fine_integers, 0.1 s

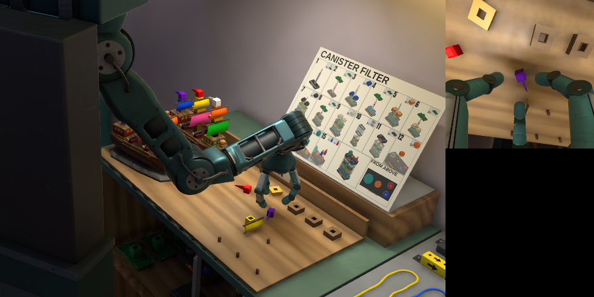R 471 -239 869, 0 0 -100, -73 -68 0, 52, tips 0 -35 153, 29 17 153, -29 17 153. Base. Camera -795 -590 1705, 82 32 -48, 39 -92 6
47133,-23907,86909,-28793,12481,-40,5153,0,-3468,15258,2928,1690,15254,-2919,1686,15254,0,0,0

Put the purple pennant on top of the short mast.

47033,-23808,85250,-28802,12559,-3,4274,0,-2968,15258,2528,1390,15254,-2519,1386,15254,-24,1,-4
